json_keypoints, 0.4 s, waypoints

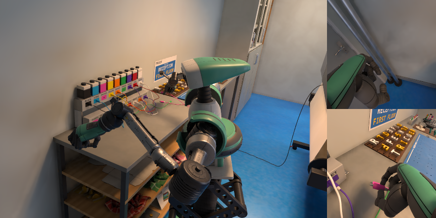R 337 -730 90, 39 -5 -92, -10 -99 1, 1, tips 18 35 106, 20 58 108, 7 46 62, -10 43 56, -22 42 51. L 488 336 222, 24 -11 -96, -89 -41 -18, 13, tips 17 -27 106, 17 -67 108, 6 -43 74, -10 -40 66, -22 -39 60. Base. Camera 109 1122 756, 11 -92 -39, -98 -16 9
{"right": {"points": [289.8, -724.4, 200.5, 337.9, -719.3, 90.2, 335.7, -740.5, 90.3], "thumb": [18.0, 35.4, 105.6], "index": [20.1, 58.0, 107.5], "middle": [6.6, 45.5, 62.4], "ring": [-10.5, 42.9, 55.6], "little": [-22.4, 42.3, 50.7]}, "left": {"points": [458.4, 350.2, 337.9, 473.1, 329.7, 219.5, 502.2, 343.2, 225.2], "thumb": [17.2, -27.5, 106.3], "index": [17.3, -66.8, 107.5], "middle": [6.4, -43.3, 73.8], "ring": [-9.7, -40.1, 65.9], "little": [-21.5, -39.1, 59.7]}, "base": [0.0, 0.0, 0.000]}

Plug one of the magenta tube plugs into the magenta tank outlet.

{"right": {"points": [275.8, -696.8, 291.5, 324.1, -695.3, 181.2, 321.0, -715.0, 181.4], "thumb": [21.5, 58.1, 90.5], "index": [23.2, 36.9, 92.4], "middle": [6.6, 45.0, 61.7], "ring": [-10.7, 43.1, 55.9], "little": [-21.9, 41.9, 50.8]}, "left": {"points": [458.6, 350.2, 337.7, 473.3, 329.7, 219.3, 502.4, 343.1, 225.1], "thumb": [16.6, -27.1, 106.6], "index": [17.0, -67.1, 107.7], "middle": [6.4, -43.4, 74.0], "ring": [-9.8, -40.1, 65.7], "little": [-21.4, -39.1, 59.8]}, "base": [0.1, 0.0, 0.000]}
